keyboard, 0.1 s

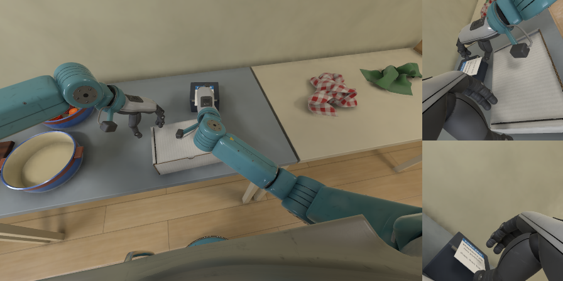R -24 455 469, -1 77 64, -2 -64 77, 40, tips 15 19 124, 22 75 125, 4 75 125. L -191 437 333, -7 99 -7, -71 -10 -70, 55, tips 14 -12 125, 21 -82 126, 5 -82 125. Base. Camera 572, 0 83 55, 100 0 0

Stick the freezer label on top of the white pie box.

L> x1
